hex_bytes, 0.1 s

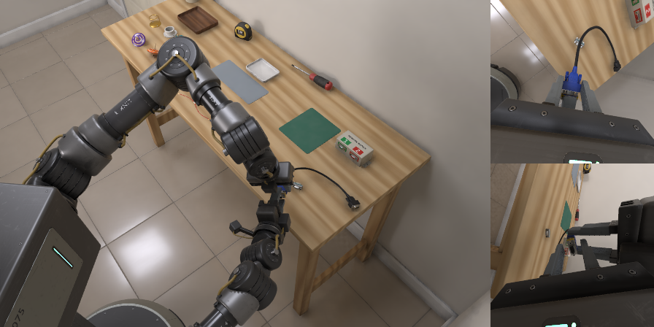R 35 916 579, 24 26 93, -18 -93 31, 32. L 41 913 610, 28 94 20, 95 -25 -18, 33. Camera 1049, -5 79 61, 100 6 0

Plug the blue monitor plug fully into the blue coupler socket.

8027FB7DC800800800B2982080280D800800800FFF
